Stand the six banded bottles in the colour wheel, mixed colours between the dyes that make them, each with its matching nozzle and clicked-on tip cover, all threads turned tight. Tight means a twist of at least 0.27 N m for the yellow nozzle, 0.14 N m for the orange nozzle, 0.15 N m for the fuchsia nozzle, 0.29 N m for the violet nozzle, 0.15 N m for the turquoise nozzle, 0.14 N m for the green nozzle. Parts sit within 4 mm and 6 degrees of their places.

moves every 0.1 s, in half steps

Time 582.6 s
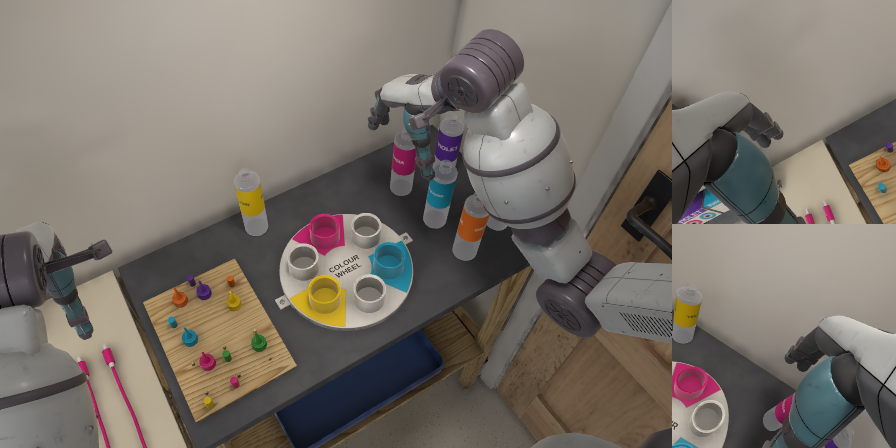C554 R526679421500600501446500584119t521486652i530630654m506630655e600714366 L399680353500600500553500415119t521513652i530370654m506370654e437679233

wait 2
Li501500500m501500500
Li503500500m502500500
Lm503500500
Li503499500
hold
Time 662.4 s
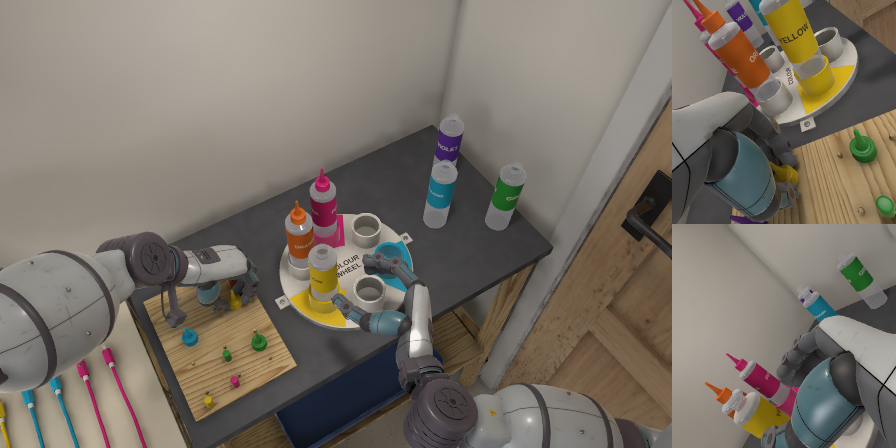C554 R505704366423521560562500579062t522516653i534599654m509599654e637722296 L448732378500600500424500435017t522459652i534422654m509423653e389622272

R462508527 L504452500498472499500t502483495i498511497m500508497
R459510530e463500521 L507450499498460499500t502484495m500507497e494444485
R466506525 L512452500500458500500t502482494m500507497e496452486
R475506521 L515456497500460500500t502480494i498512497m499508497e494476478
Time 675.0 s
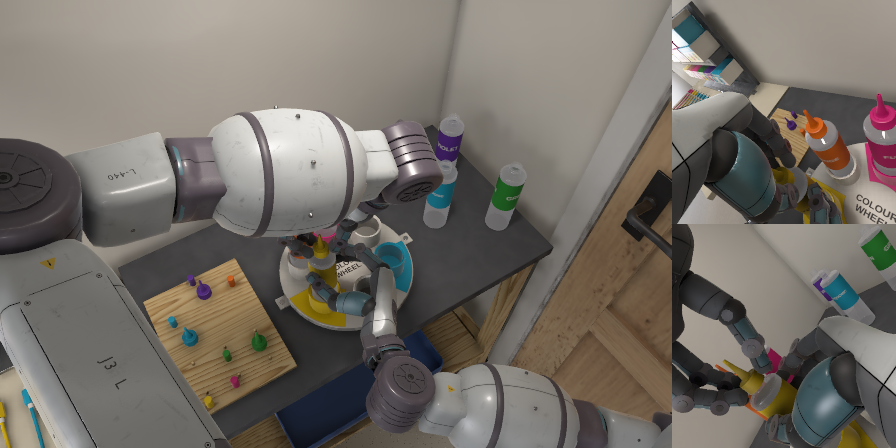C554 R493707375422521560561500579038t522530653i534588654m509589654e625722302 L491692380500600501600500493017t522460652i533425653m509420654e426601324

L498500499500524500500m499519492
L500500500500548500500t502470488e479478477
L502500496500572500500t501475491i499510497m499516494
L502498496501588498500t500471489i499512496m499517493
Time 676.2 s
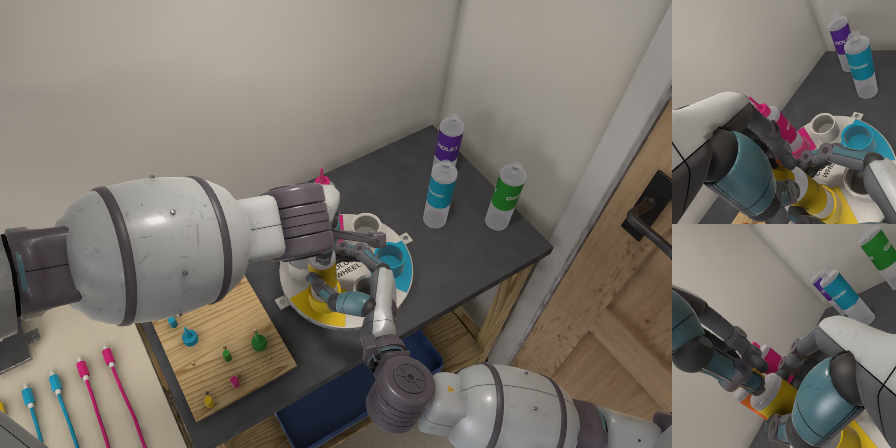C554 R493707375422521560561500579038t522530653i534588654m509589654e625722302 L491693379499600499490499401014t524459652i533426653m508421654e399596291

L498498499500574496500t498471488e486478467
L499498502502560496500
L500498500502552496500t498472488m499517492
L500498500499550497500
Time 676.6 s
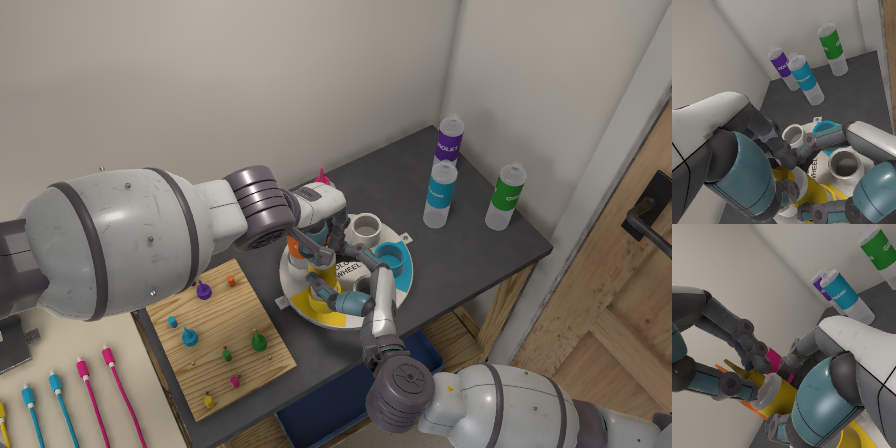C554 R493707375422521560561500579038t523530653i534589654m509589654e625722302 L491693378499600500447499415015t523459652i533426653m509421654e398591287

L499498502499548497500e503500504
L498498504500548500500e493536501
L496500503500548500500e486562497
L496498503501548498500e486576497
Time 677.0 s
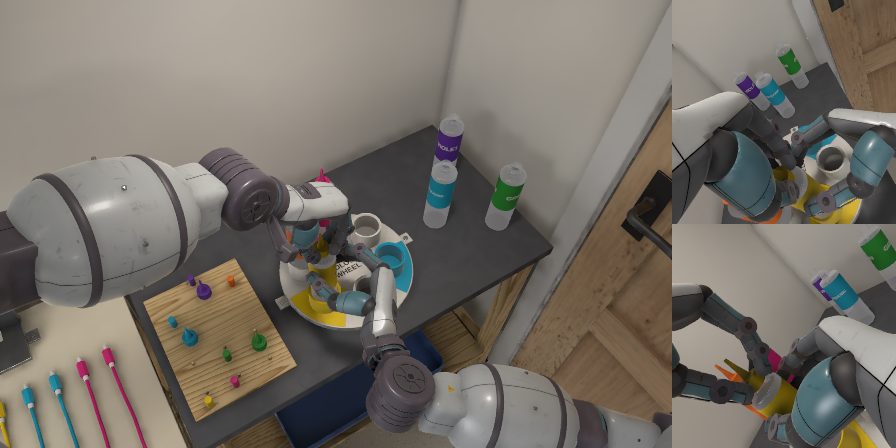C554 R493707375422521560561500579038t523530653i534589654m509589654e625722302 L490693379499600499422499437015t523459652i533426653m508421654e397596287

L497498501499556497500e491586504
L497500501499566497500
Rt502536488i498481496m499482495 L499498502501574498500
L498498504500584500500t497472488
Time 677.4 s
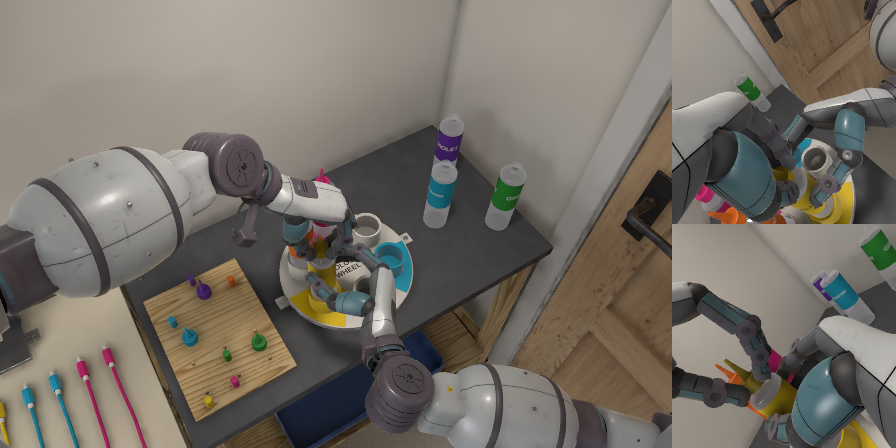C554 R492707375423521560561500579038t523530653i534589654m509589654e625722302 L490693378500600500403500476015t523459652i533426653m508421654e397610290

L498498504500592500500e540528568
Rt502534488m499483494 L500498504498596499500
Rt501533489i498482495 L500498504498596499500e558512582
Rt501532490m499484495 L501500503499596502500
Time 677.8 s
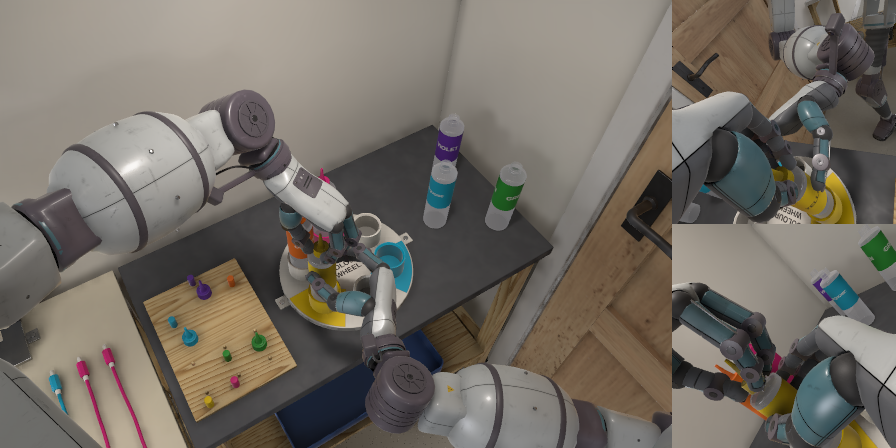C554 R493707375423521560561500579039t523530653i534589655m509589654e625722302 L489693379500600500408500539015t523458652i533426653m508421654e405615303

L501498503499596502500e566498580
Rt501532490i498483496m499485495 L501498503499598502500
Rt501532490i498484496m500486496 L503498504499592502500t494471488i499512496e567478569
L503498504499576502500t491471487i498513495m500516492
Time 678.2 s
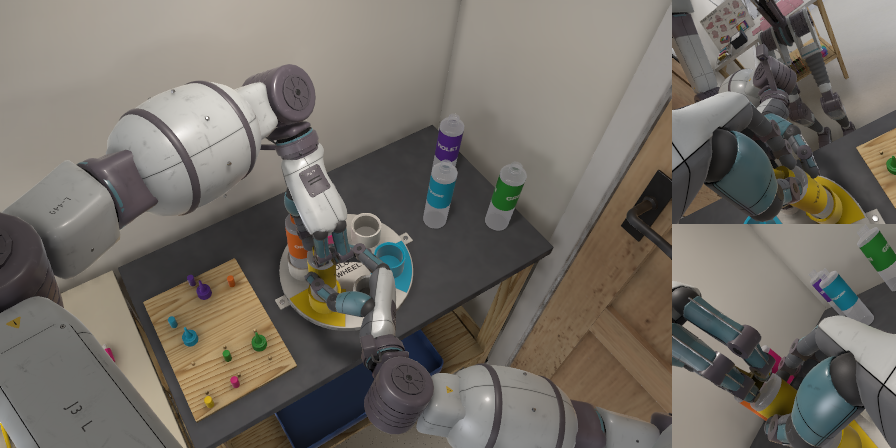C554 R493707375423521561562500579039t523529653i534588654m509588654e625722301 L489693379501600500450500587012t529457651i533426653m507424653e417615317

L501496503499556502500
L500500500499530502500t486473488m501515493e522492521
L498498499501512503500
Lt484474488
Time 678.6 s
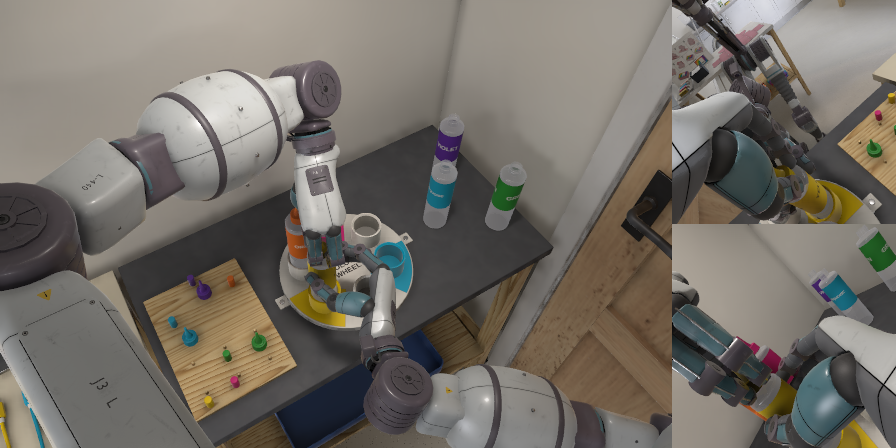C554 R493707375423520561562500578039t523528653i534587654m509588654e624722301 L489693380500600500472500596011t531456651i533425653m507424653e422613322

Lt483474488m501513494
L500498500500504500500
L500498500500508500500t482474488
L499498502500514500500
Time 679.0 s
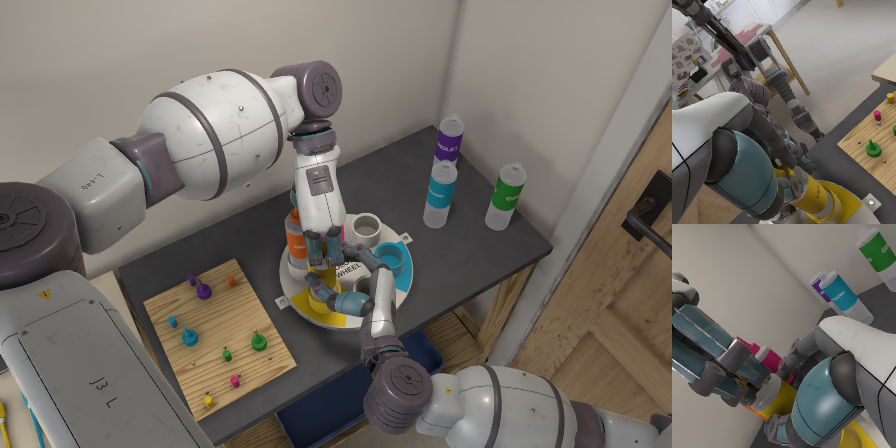C554 R493707375423520561562500578039t523528653i534587654m509588654e624722301 L489693380500600500473500596012t530456651i533425653m508424653e422613322

L499498502500522500500t481474488i499513495
L500498500500528500500
L502500501500528500500
L500498500499524502500
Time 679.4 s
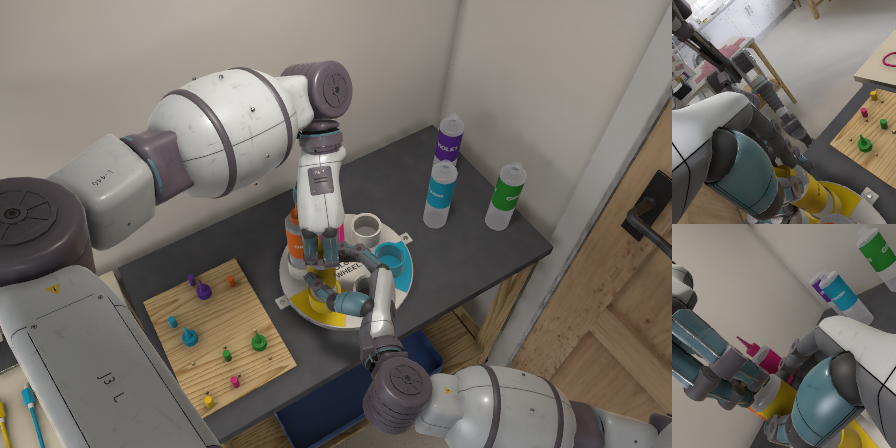C554 R493707375423520561562500578039t523528653i534587654m509587654e624722301 L490693380500600500488500599012t530457651i534424653m508424653e424613323

Rt500533489i499486497m499488497 L500498500501516503500
Lt481475489m501512495
hold
hold
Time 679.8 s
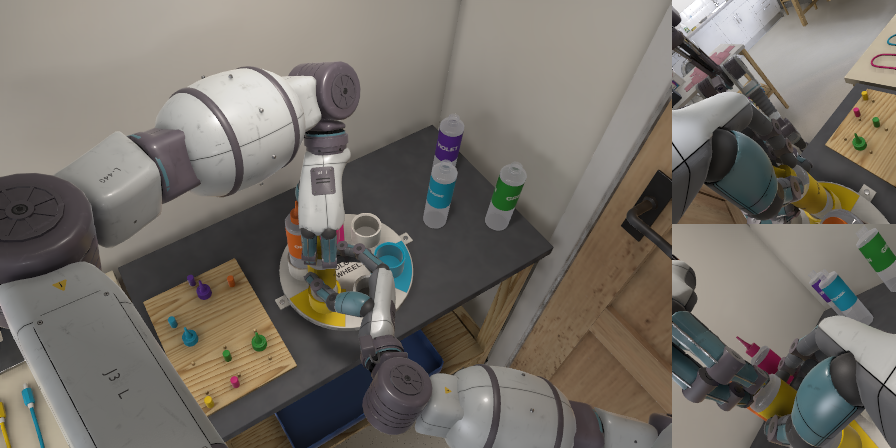C554 R493707375424520561562500578039t523528653i534587654m509587654e624722301 L490693380499600500493500600013t530457652i535424653m508424653e425613324

L499498502500510500500
L499500502500516500500i497512496m501511495e510492508
L500500500500524500500
L500498500500528500500
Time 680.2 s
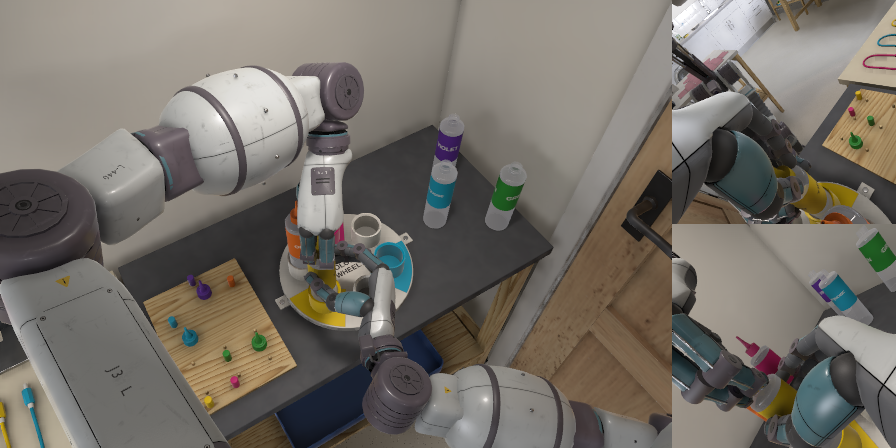C554 R493707376424521561562500578039t523528653i534587654m509588654e624722301 L489693380499600500500500600012t528457652i533426653m509422653e426612325

L502498501500528500500
L502498501500522500500
L502498501502514501500
hold
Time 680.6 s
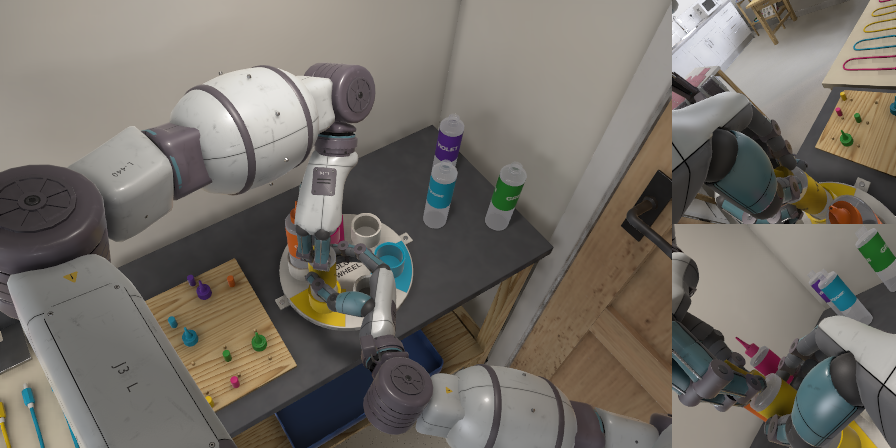C554 R493707375424520561562500578039t523528653i534587654m509587654e624722301 L490693380500600500513500599011t529456651i533427653m509422653e428612326

hold
Rt499532490i498486497 L500500500500504500500
Re499510477
Re491524450
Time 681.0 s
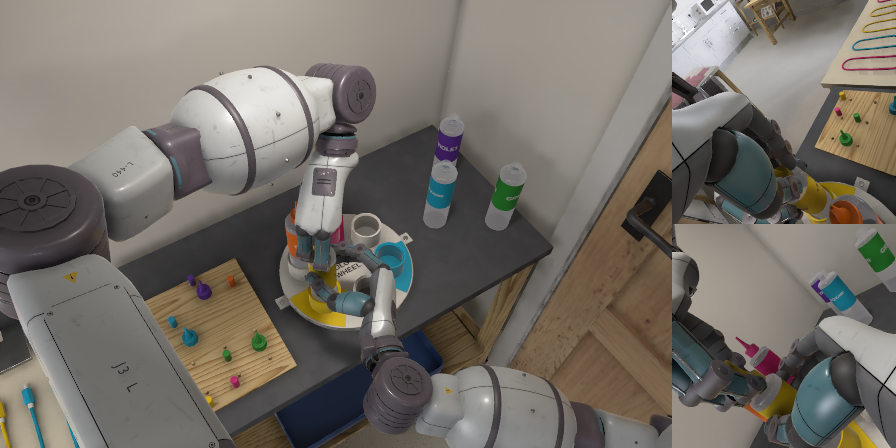C554 R493707375424521561563500578039t523528653i534587654m509587654e624723300 L490693380500600500513500599011t529456652i533427653m509422653e428612326

Re484530434
Re482528433 Lt483477489i499509497
R498500499e478526431
Re476524432
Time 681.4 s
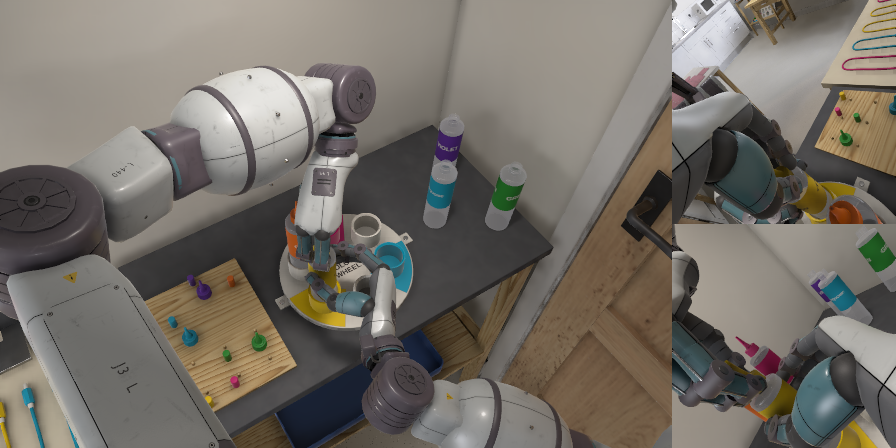C554 R493707375424521561562500578039t522528653i534587654m509587654e619729286 L490693380500600500513500599011t529456651i534427653m509422653e428612326

Re476520439
hold
hold
hold
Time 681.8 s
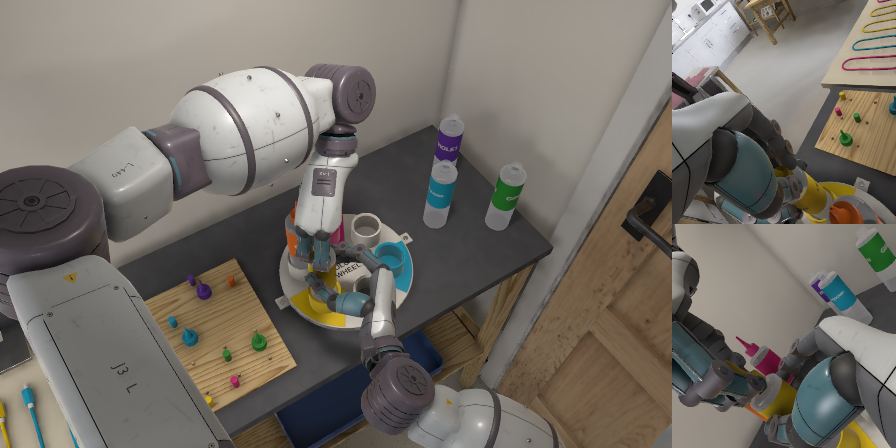C554 R493707375424521561562500578039t522528653i534587654m509588654e615732277 L490693380500600500513500599011t529455651i534427653m509422654e428612326

hold
Rt499520495i499491498m500493498 Lt494487495i499505498m500508497
Rt500503500i500498500m500499500 Lt498498500i500501500m500502500
Rt500499500i500501500m500501500 Lt499501500i500499500m500499500
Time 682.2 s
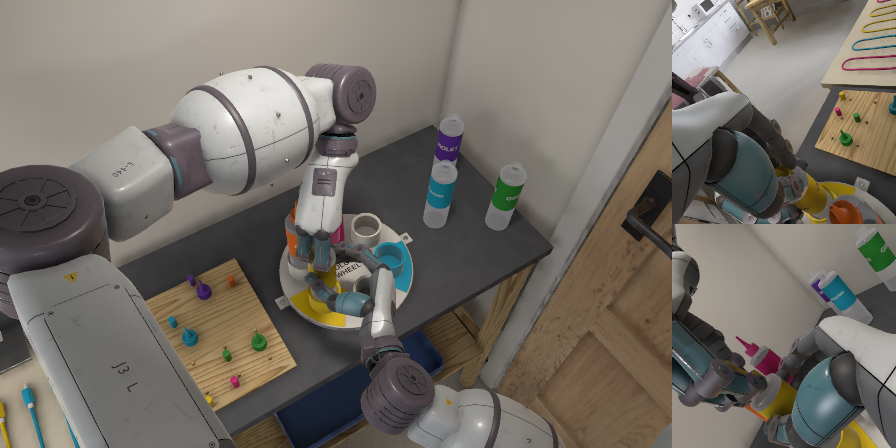C554 R493707375423520561562500578041t522527653i534588654m509589654e615732277 L490693380500600500514500599012t532456651i534426653m508422654e428612326

hold
Rt500500499 Lt497501500m500498500
Ri499500500m500500499 Lt497501500i500499500
Rt500497500i500503500m500503500 Lt497504500i500497500m500496500
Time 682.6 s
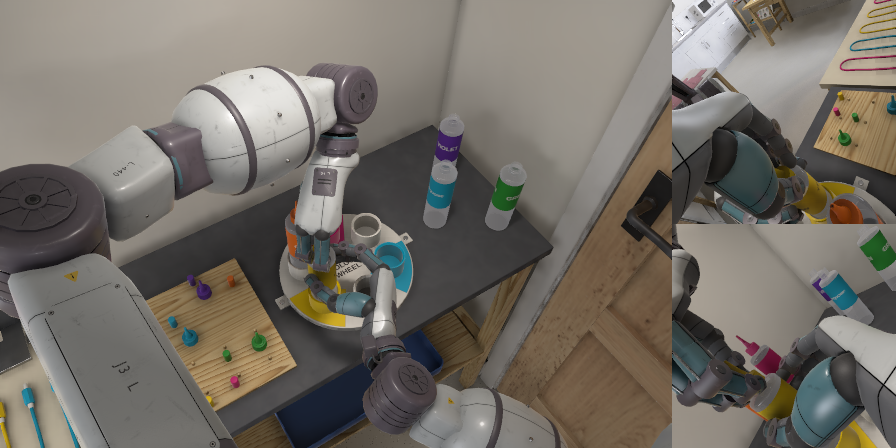C554 R493707375423521560561500579045t522525653i534590654m509590654e616732278 L490693380500600500515500599015t531458652i534424653m508420654e428612326

Rt499492500i500508500m500508500 Lt493511501i499492500m501492500
R500500500t499489500i500513500m500512500 Lt491513501i499490501m501491500
Rt499493500i500509500m500508500 Lt494508501i499493501m501495500
Rt500498500i500503500m500502500 Lt497503501m500500501
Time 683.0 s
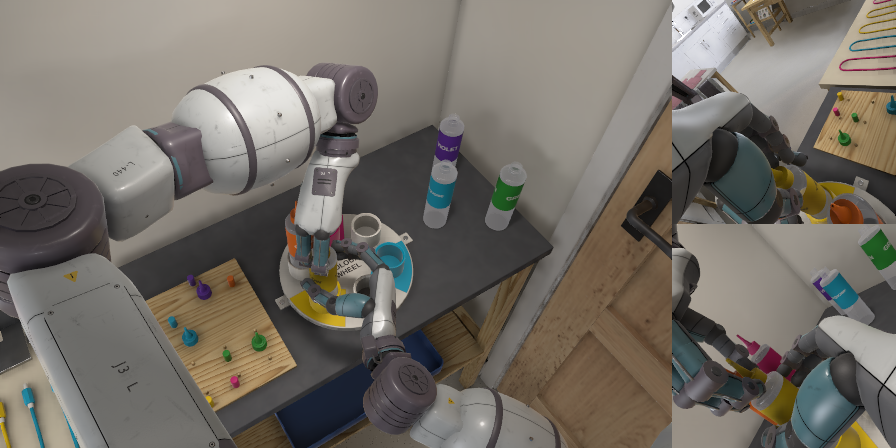C554 R493707375422520560561500579065t521516653i534602654m509601654e616732278 L490693380500600500515500599036t523469653i533414654m509411654e428612326

Ri500498500 Lm500503500
Rt500501500i500497500 Lt499500500m500503500
hold
L500494500
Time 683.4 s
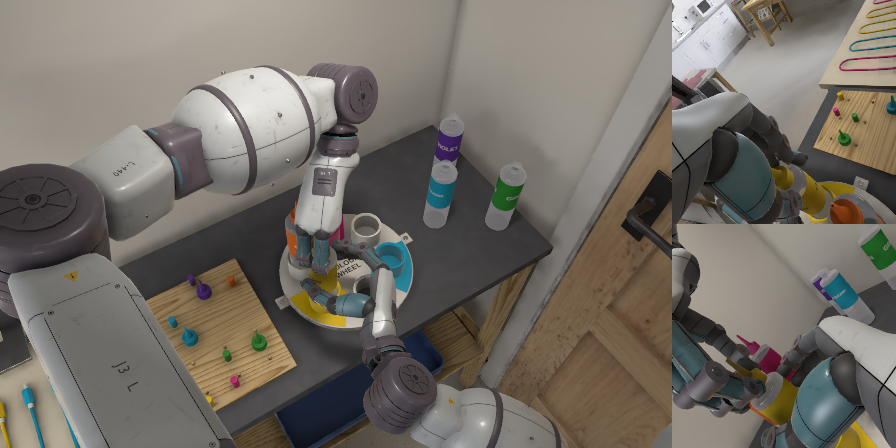C554 R493707375422520560561500579063t521517653i534600654m509600654e616732278 L490693380500600500515500599035t522470653i533414654m509414654e428612326

L500482500e500486500
R505500498 L500464500500496500500e497476496
R515498494 L502442501500488500500e493470492
R532498488 L505428503500472500500e489468487
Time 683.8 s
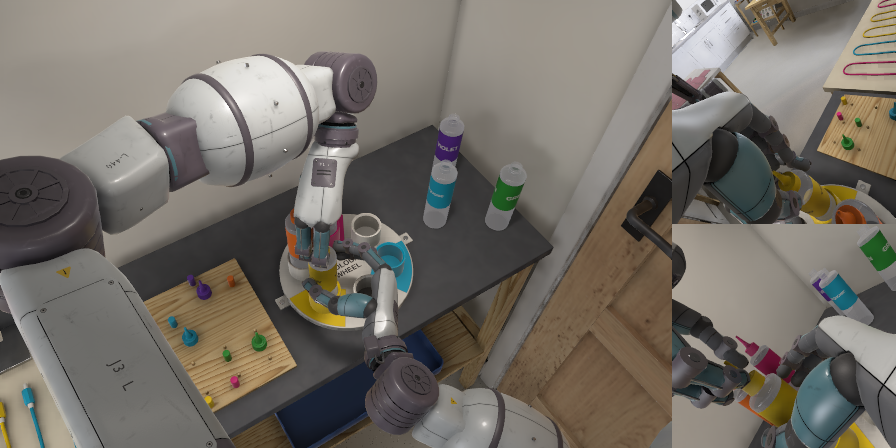C554 R494707375422520560561500579063t521517653i534599654m509600654e617732278 L490686380500600500512500599035t522470653i533414654m509414654e427608325

R552498481 L512432507500454500500e490476490
R569496483 L519448511500440500500e488484489
R570494497 L528464515498432499500e488492489
R567494516 L534476521498430499500e490498492
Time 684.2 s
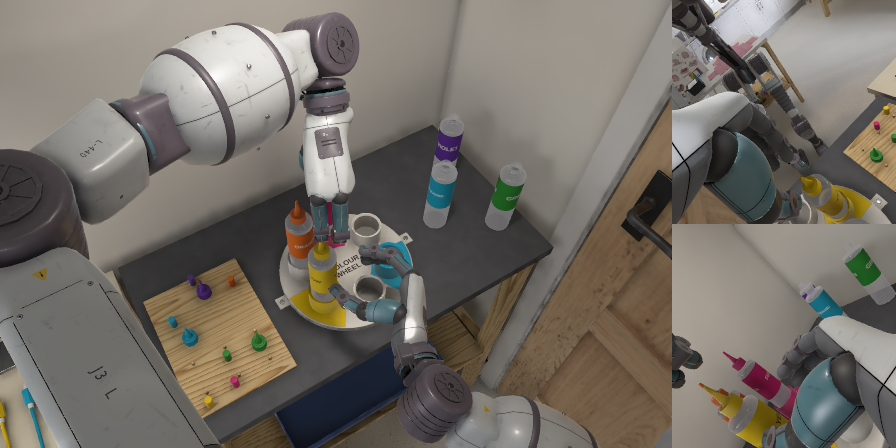C554 R506706372422521560561500579062t521517653i534599654m509600654e629730274 L494674382499600501474499597035t522470653i533414654m509414654e425603323

R564494537 L540488527498432499500e492502493
R567496557 L545498534500432500500e495504497
R566494580 L549500548501432498500e503504504
R560498590 L553504561501432498500e510506510
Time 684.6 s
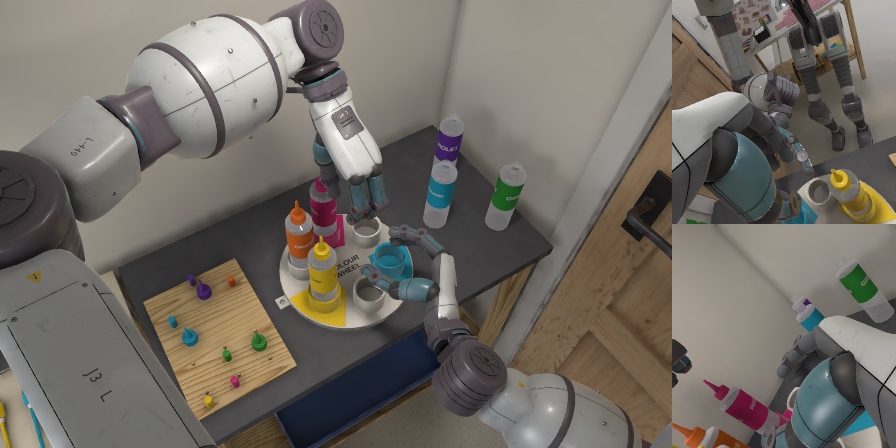C554 R519705382422521560561500579062t521517653i534599654m509600654e641727279 L502673388498600500432499574035t522470653i533414654m509414654e424604323

R546492594 L558506577501432498500e522506519
R534494580 L562512591501432498500e531506526
R521492557 L564514599501432498500e538506530
R509496533 L565514602503432499500e543502533
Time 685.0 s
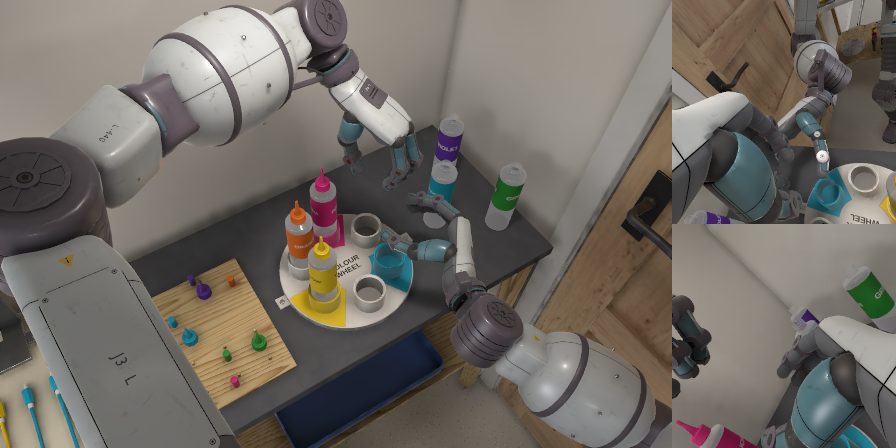C554 R526704399422520559561500579062t521517653i534599654m509600654e646722289 L514674406499600498406500535035t522470653i533414654m509414654e431604328

L564514599503432499500e543500530
L564516595504432500500e544492529
R501500498 L562516591504432500500e543486526
L563512589504432500500e548474524
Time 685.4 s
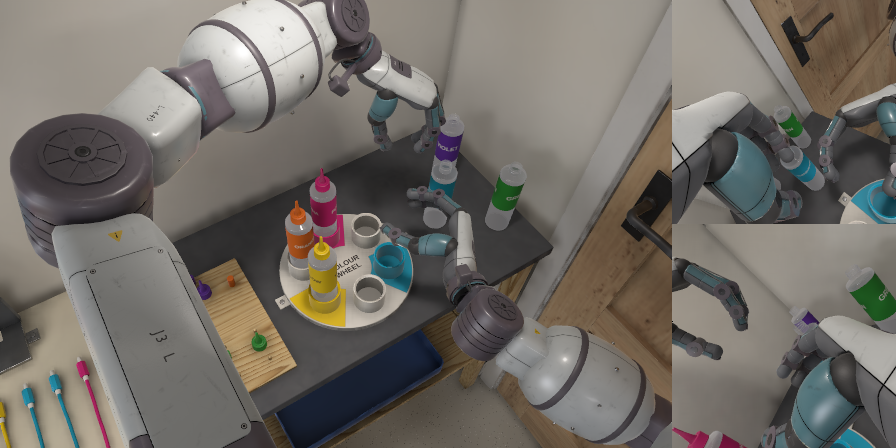C554 R527704400422520560561500579062t521517653i534599654m509600654e646721290 L527677425499600498401499488035t522470653i533414654m509414654e441603334

L563516589503432499500e557470525
L566516588504432500500e572462531
L566514588504432502500e587456532
L564516583504434502500
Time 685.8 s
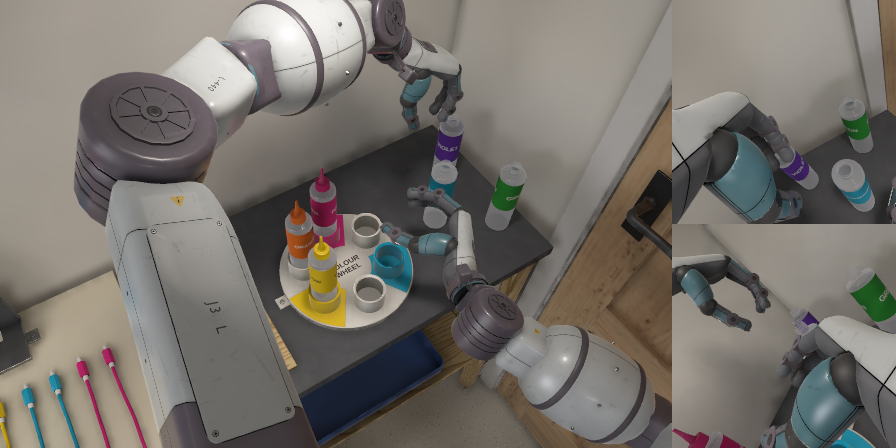C554 R527704400422521560561500579062t521517653i534599654m509600654e645721290 L540680442500600497417499444035t522470653i533414654m509414654e456596341

L560512578504440502500e596470528
L549510565504452500500e582488525
L534508546504466500500e558498516
L519504528504480502500e536498509
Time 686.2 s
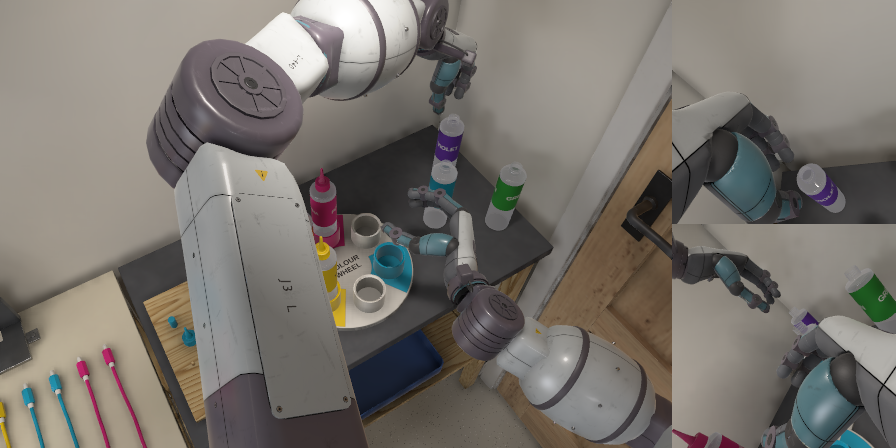C554 R527704400422520560561500579062t521517653i534599654m509600654e646721290 L550681456501600498441499419035t522470653i533414654m509414654e472593346

hold
L504504502502498501500
L502498501
hold
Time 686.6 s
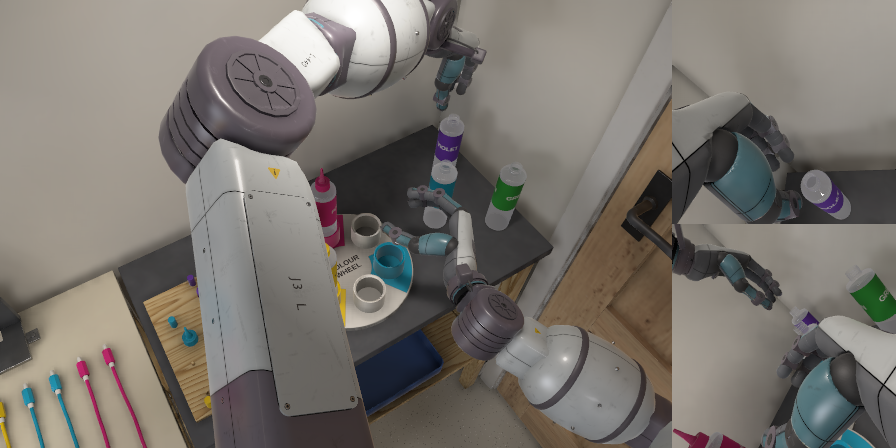C554 R527703400422520560561500579062t521517653i534599654m509600654e646722290 L551681457501600499445500417035t522470653i533414654m509414654e474593346

hold
hold
L503508499503500499500
L505518498504500497500e493514501
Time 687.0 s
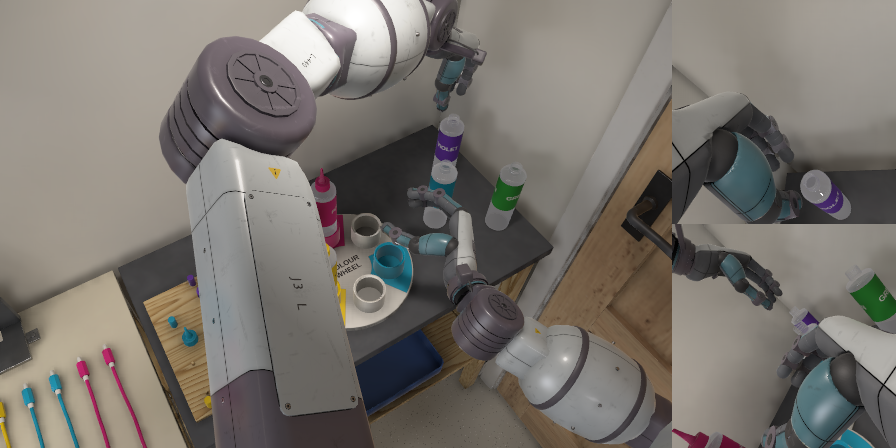C554 R527704400422521560561500579062t521517653i534599654m509600654e646722290 L551682457501600500445500417035t522470653i533414654m509414654e474593346

L512532500506500497500e489532503
L513542501506500497500e486546504
L512548500505500496500e487546502
L506546501504500497500t500499500i500501500m500501500e494538503
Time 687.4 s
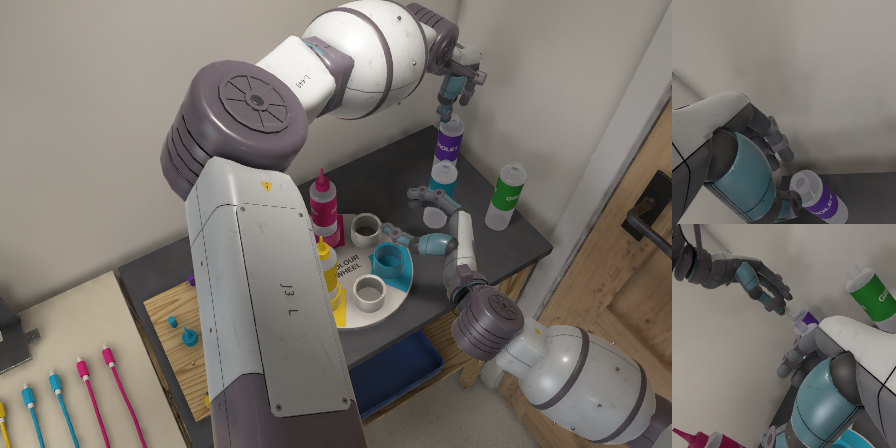C554 R527704400422521560561500579062t521517653i534599654m509600654e646721290 L554690457503600503445504417035t522470653i533414654m509414654e472601347

L502534501t500496500i500504500m500505500
L503524499t500492500i500508500m500508500
L500512500t500490500i501510500m500510500
Lt500498500i500501500m500501500
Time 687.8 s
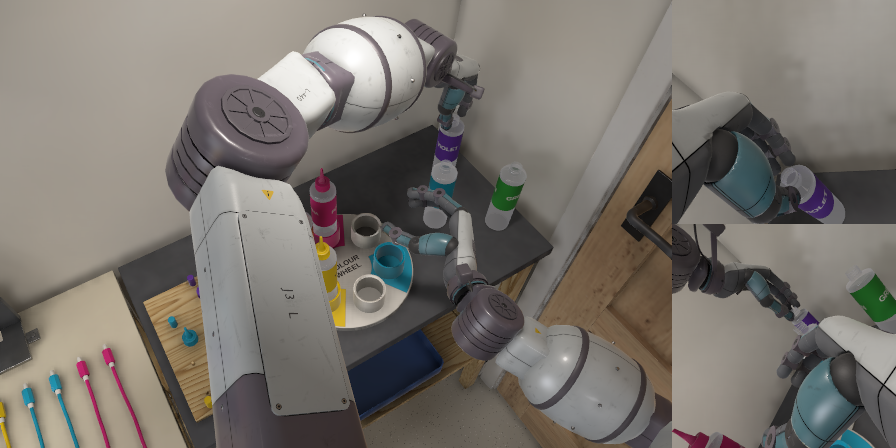C554 R527703400422520560561500579062t521517653i534599654m509600654e646722290 L554695457503600504445505417021t522463653i533421655m509422654e472605348

Lt501485496i499507498m499507497
Lt499502500i500501500m500502500
Lt500496499i500503500m500502500
Lt502483495i499511497m500506498
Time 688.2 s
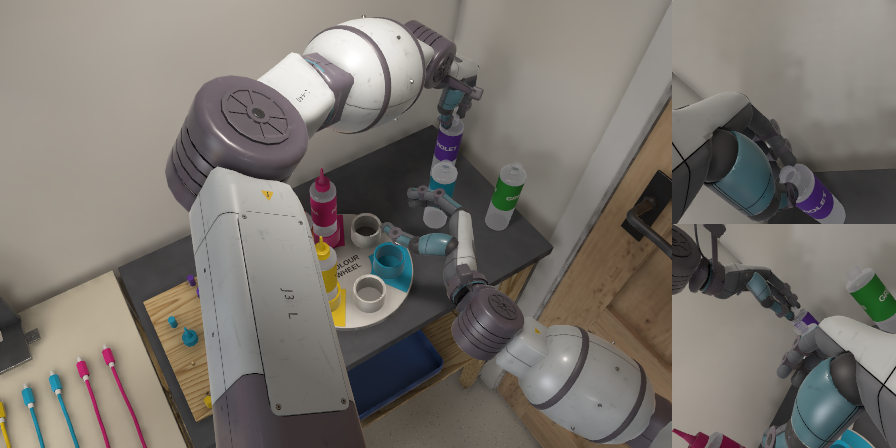C554 R527704400422521560561500579062t521517653i534599654m509600654e646722290 L554695457503600504445505417016t521460652i534423655m509426654e472605348

Lt505467486i497517494m499513493
Lt505465485i497519493m499514493
Li496523491
L500494500t508474490i496525491m500504500
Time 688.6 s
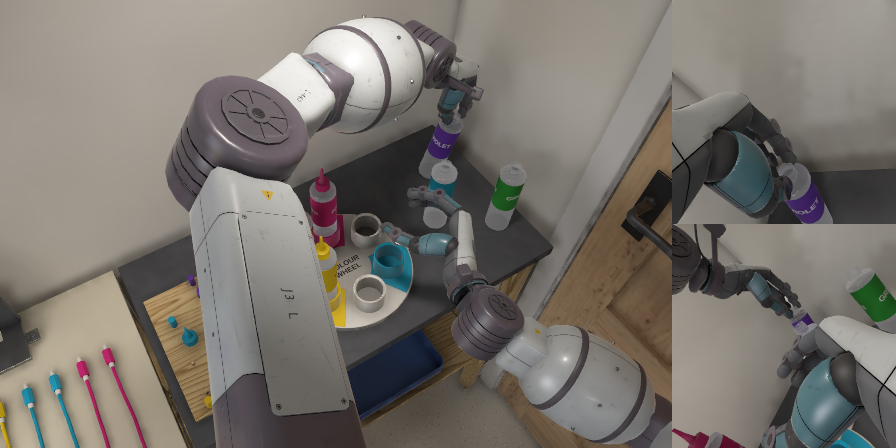C554 R527704400422521560561500579062t521517653i534599654m509600654e646722290 L554695457503600504445505417001t518450650i535420655m508438647e472605348

L500484500t509478491i496522492m500499502
L497476496t509482494i496520494m500497503
L491474491t508487496i496518495m500495503
L478472479t508492498i496516495m501493503e459486487
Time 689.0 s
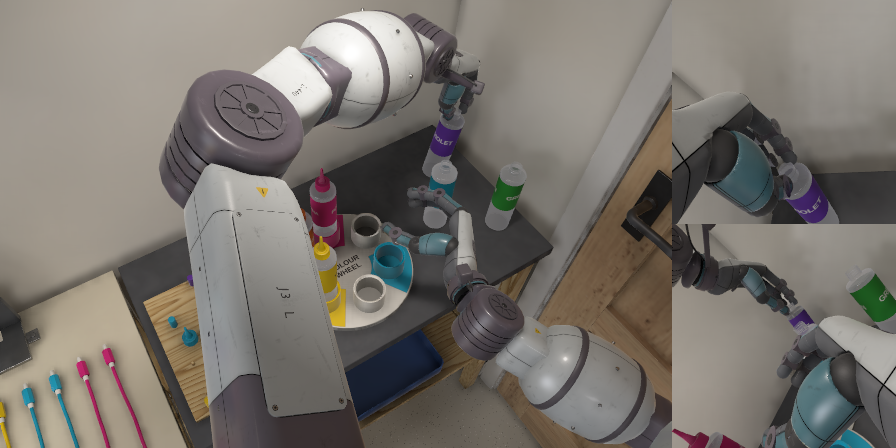C554 R527704400422520560561500579062t521517653i534599654m509600654e646722290 L554692457503600504445506417002t519450650i535419656m508437650e471602347

L460466464t507497499i497514495m501492503e436478476
L443460450t506499500i497512496m501493503e422464468
L434456441t504499499i498510497e417448459
L428462435t504492498i498512497m500502500e416448454
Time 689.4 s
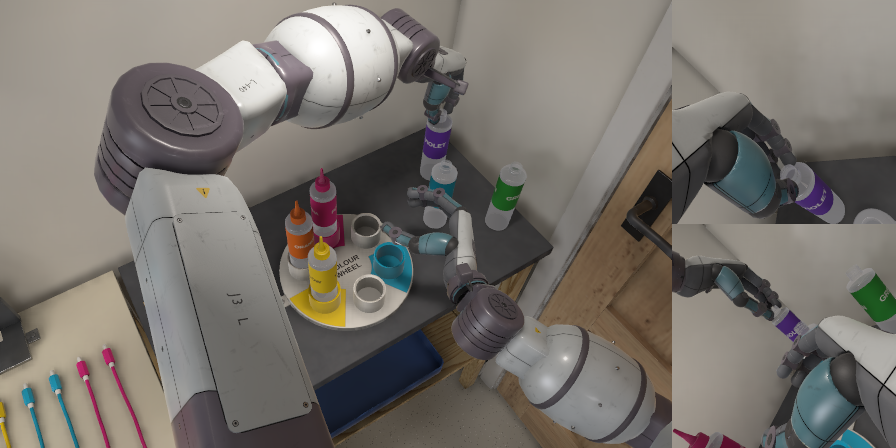C554 R527704400422521560561500579062t521517653i534599654m509600654e646721290 L543684448503600505445506417012t523457653i534422655m509428653e456595341

R500500500 L429464434t503485495i498514496m499505497e418452450
L429472434t503480494i498514496m499507497e419464449
L428478431t503481494i498514495e421468445
L428488428i498516495e421472441
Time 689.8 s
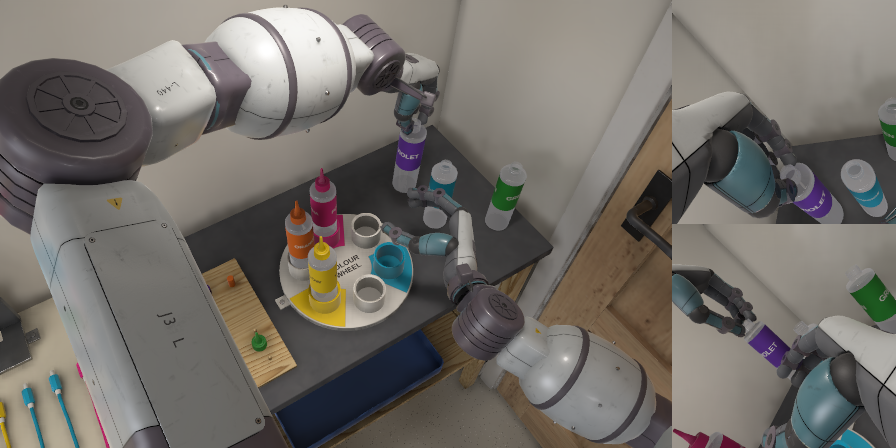C554 R527704400422521560561500579062t521517653i534599654m509600654e646721290 L529678434503600505445506417007t521455652i534422655m508434651e440586330

L430490423t505485495i497515495m501500500e425472438
L435500423t505487496i497514496m500499501e432482442
L444502428t505489497i497513496m500498501e433494443
L455506441t505490497i498513496m500497501e440512451
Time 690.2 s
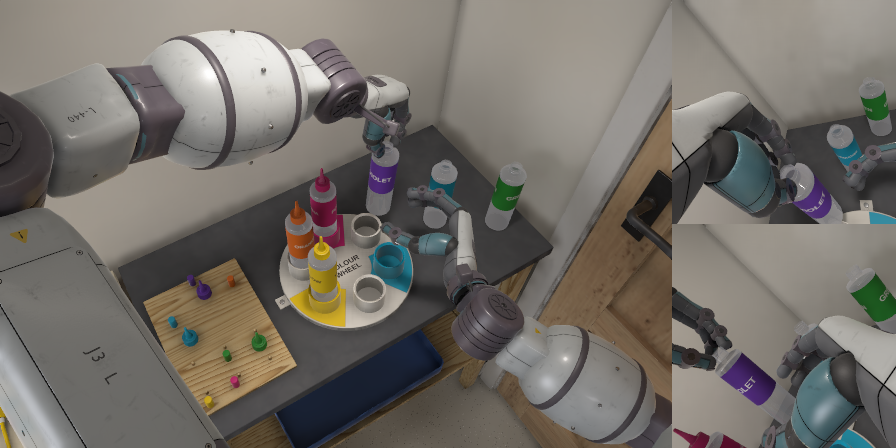C554 R527703400422520560561500579062t521517653i534599654m509600654e646721290 L516677420503600505445506417007t521456652i534422655m508434651e425582318

L468508459t505491498i498512496e453524465
L481504480t504492498e472520480
Lt504493498i498511497
Lt503491498i498511497
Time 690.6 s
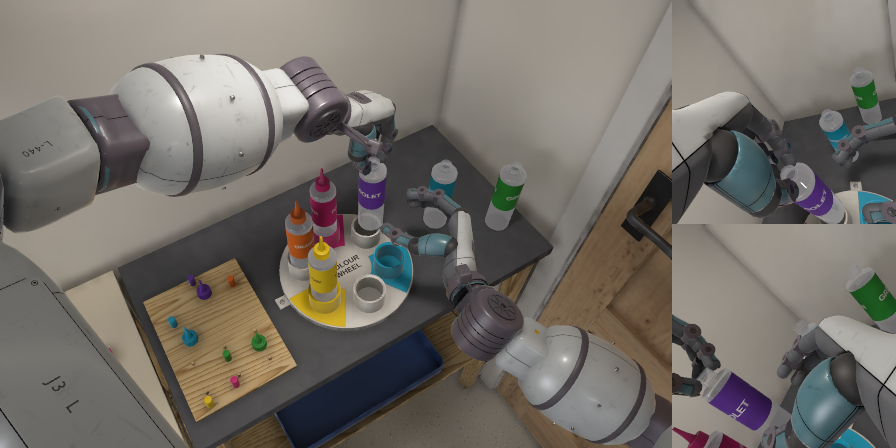C554 R527704400422521560561500579062t521517653i534599654m509600654e646721290 L511678414503600505445506417010t523457653i534423655m508432652e419586313

hold
hold
L493508501
L486518501t503491497i499509497m500499501
